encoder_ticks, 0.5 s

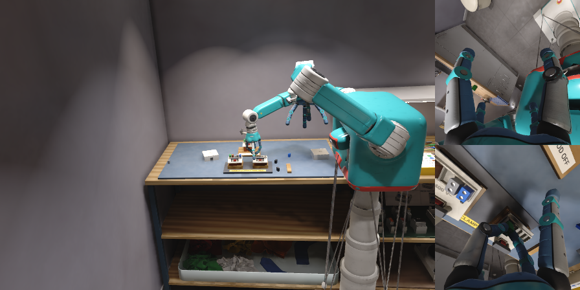R joints 65 66 -76 80 -88 77 27, 491 -417 95, -7 0 -100, -100 1 7, 4, tips 0 -7 121, 81 0 120, 0 10 122, -75 0 122. L joints 125 27 -74 99 -50 115 9, 272 60 425, 1 50 -87, -1 -87 -50, 126, tips 0 73 123, 73 0 123, 0 -73 123, -73 0 123. Torso joints 534. Base. Camera 445 1368 864, 13 -92 -37, -99 -11 -7
2788,2804,1178,2957,1051,2924,2351,4,0,-7,121,81,0,120,0,10,122,-75,0,122,3469,2355,1205,3180,1479,3360,2154,126,0,73,123,73,0,123,0,-73,123,-73,0,123,534,0,0,2048

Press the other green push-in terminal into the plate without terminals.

2778,2794,1175,2947,1044,2911,2349,0,0,24,91,85,0,117,0,-33,67,-75,0,122,3469,2354,1205,3178,1478,3360,2153,126,0,73,123,73,0,123,0,-73,123,-73,0,123,534,0,0,2048
